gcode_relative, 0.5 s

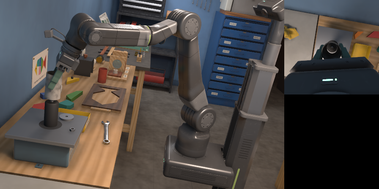R 623 310 270, 39 13 -91, 32 -95 0, 50. Base. Camera 269 1303 648, 4 -94 -34, -98 -10 16

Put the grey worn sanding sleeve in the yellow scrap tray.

G91 G1 X-0.2 Y-84.0 Z8.3 A-0.2 B0.2 C-3.4 S44.6
